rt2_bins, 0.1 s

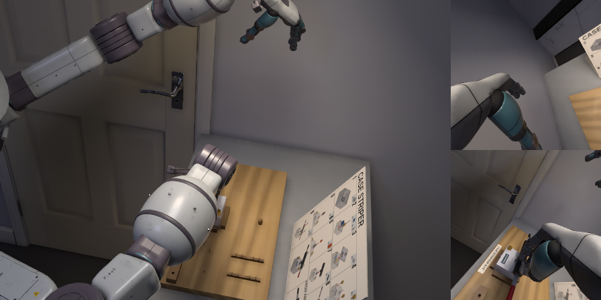R 750 -69 171, 1 10 -100, 35 93 10, 4, tips 21 45 153, 34 68 155, 9 71 155. L 939 195 477, -16 34 -93, -99 -4 16, 119, tips 21 14 152, 30 -130 154, 6 -130 154. Base. Camera 548 -1090 1157, 17 76 -63, 98 -17 6

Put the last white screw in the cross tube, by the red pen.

0 128 128 127 128 128 128 255 128 128 128 128 128 128 128 128 128 128 128 128 128 128 128 0 128 128 128 128 128 128 128 128 128 128 128 128
